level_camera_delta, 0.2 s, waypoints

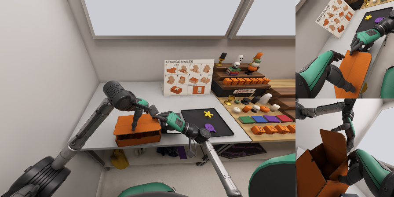R 52 452 305, -73 54 41, -50 -84 22, 31, tips 15 15 124, 15 79 125, 6 43 74, -10 40 66, -22 39 60. L -29 378 270, -5 99 -9, -46 -10 -88, 96, tips 15 12 123, 21 -104 125, 4 -106 125, -13 -107 122, -28 -104 102. Base. Head -9 40. Camera 1382, 1 68 73, 100 -1 0

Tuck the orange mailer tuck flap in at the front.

R509486532504493489533t501475499i501522500m499500500r499500500l501500500 L505519490500500500500t500500500i500498500m500500500r500500500l500501500 B500500500 E500500
